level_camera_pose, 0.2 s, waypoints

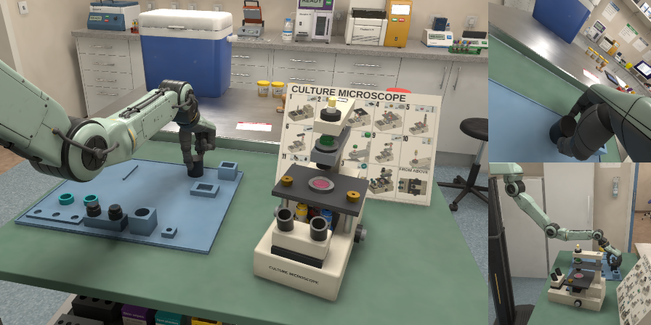R -129 504 1008, 0 100 0, 37 0 93, 25, tips 20 25 148, 20 86 150, 8 53 84, -13 48 74. Camera 561, 1 45 89, 100 -3 0
R468626502500600500537500593025t500500500i500500500m500500500r500500500

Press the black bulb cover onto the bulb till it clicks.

R470613499500600500537500593011t501516497i502485497m500500493r500501495
